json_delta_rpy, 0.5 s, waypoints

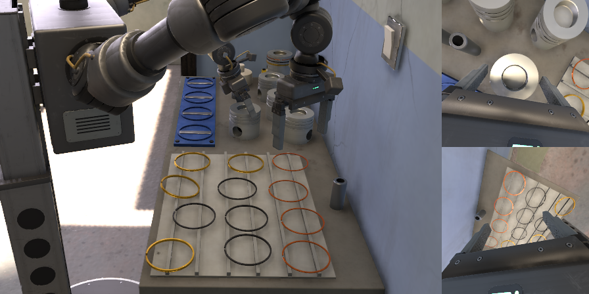R 418 -402 272, 0 0 -100, -97 -26 0, 110. L 546 145 89, 42 -2 -91, -5 -100 0, 110. Base. Camera -39 -1139 700, 32 82 -47, 93 -36 2

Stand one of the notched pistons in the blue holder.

{"right": {"position": {"x": -0.3, "y": 0.4, "z": -0.2}, "rotation": {"roll": 0.1, "pitch": -0.2, "yaw": 0.0}}, "left": {"position": {"x": 0.0, "y": 0.0, "z": -22.0}, "rotation": {"roll": 0.0, "pitch": -0.1, "yaw": 0.0}}, "base": {"forward": -0.2, "left": 0.0, "turn_left": -0.1}}
